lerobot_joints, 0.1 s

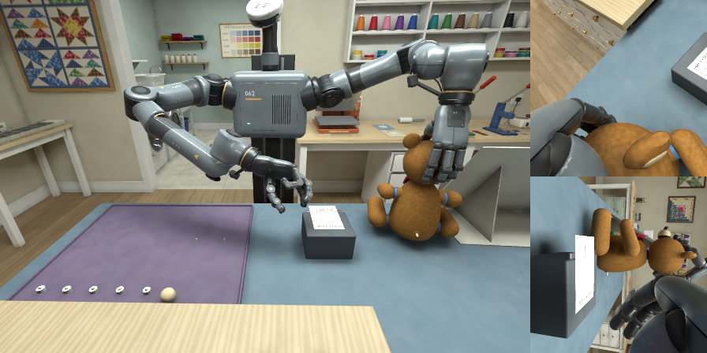R joints 77 52 -92 102 -24 5 46, 561 101 150, 69 41 -60, -43 89 11, 43, tips 17 17 124, 26 76 125, 6 77 124, -13 41 66. L joints -36 115 40 105 112 -75 15, 466 429 235, -45 2 -89, -89 9 45, 96, tips 17 13 121, 29 -105 123, 6 -107 123, -17 -98 121. Torso joints 625. Base. Camera 1102 101 469, -90 -11 -42, -11 99 -2
{"right_j1.pos": 76.8, "right_j2.pos": 52.2, "right_j3.pos": -91.8, "right_j4.pos": 101.9, "right_j5.pos": -24.0, "right_j6.pos": 5.4, "right_j7.pos": 45.9, "right_grip.pos": 45, "right_thumb_x.pos": 17.0, "right_thumb_y.pos": 16.8, "right_thumb_z.pos": 123.6, "right_index_x.pos": 26.1, "right_index_y.pos": 75.6, "right_index_z.pos": 124.9, "right_middle_x.pos": 5.6, "right_middle_y.pos": 76.5, "right_middle_z.pos": 124.0, "right_ring_x.pos": -13.1, "right_ring_y.pos": 40.5, "right_ring_z.pos": 66.0, "left_j1.pos": -36.0, "left_j2.pos": 115.1, "left_j3.pos": 39.6, "left_j4.pos": 105.2, "left_j5.pos": 112.1, "left_j6.pos": -75.4, "left_j7.pos": 14.8, "left_grip.pos": 100, "left_thumb_x.pos": 17.0, "left_thumb_y.pos": 13.3, "left_thumb_z.pos": 121.3, "left_index_x.pos": 28.9, "left_index_y.pos": -104.6, "left_index_z.pos": 122.8, "left_middle_x.pos": 5.6, "left_middle_y.pos": -107.4, "left_middle_z.pos": 123.2, "left_ring_x.pos": -17.2, "left_ring_y.pos": -98.1, "left_ring_z.pos": 120.7, "t1.pos": 625.5, "forward.pos": 0.0, "left.pos": 0.0, "turn_left.pos": 0.0}

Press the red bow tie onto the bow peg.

{"right_j1.pos": 74.9, "right_j2.pos": 57.4, "right_j3.pos": -91.2, "right_j4.pos": 100.1, "right_j5.pos": -23.5, "right_j6.pos": 10.1, "right_j7.pos": 44.4, "right_grip.pos": 51, "right_thumb_x.pos": 17.0, "right_thumb_y.pos": 14.2, "right_thumb_z.pos": 123.6, "right_index_x.pos": 26.4, "right_index_y.pos": 79.0, "right_index_z.pos": 125.0, "right_middle_x.pos": 5.6, "right_middle_y.pos": 79.3, "right_middle_z.pos": 124.4, "right_ring_x.pos": -13.1, "right_ring_y.pos": 40.6, "right_ring_z.pos": 67.0, "left_j1.pos": -35.3, "left_j2.pos": 114.9, "left_j3.pos": 40.0, "left_j4.pos": 106.1, "left_j5.pos": 114.9, "left_j6.pos": -76.3, "left_j7.pos": 1.6, "left_grip.pos": 92, "left_thumb_x.pos": 18.4, "left_thumb_y.pos": -35.0, "left_thumb_z.pos": 121.8, "left_index_x.pos": 25.4, "left_index_y.pos": -66.2, "left_index_z.pos": 124.9, "left_middle_x.pos": 5.6, "left_middle_y.pos": -80.8, "left_middle_z.pos": 124.0, "left_ring_x.pos": -15.0, "left_ring_y.pos": -89.6, "left_ring_z.pos": 121.4, "t1.pos": 625.7, "forward.pos": 0.0, "left.pos": 0.0, "turn_left.pos": 0.0}
